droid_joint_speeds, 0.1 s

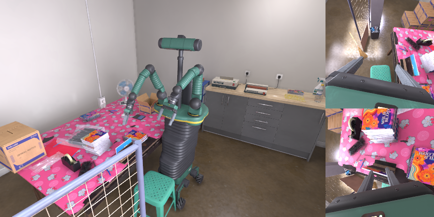R joints 24 19 16 121 -16 17 66, 525 -272 1061, 42 -6 -91, -80 -50 -34, 40. L joints -2 -9 2 126 1 27 -1, 490 161 1212, 57 -5 -82, -8 -100 0, 110. Torso joints 726. Base. Camera 1448 886 1865, -72 -56 -41, -61 79 0

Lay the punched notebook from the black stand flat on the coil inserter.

[-0.12, 0.17, -0.07, 0.06, -0.35, -0.38, -0.29, 0.63, 0.00, -0.01, 0.00, 0.01, 0.00, 0.00, 0.00, 0.00, 0.000, 0.000, 0.000, 0.00]
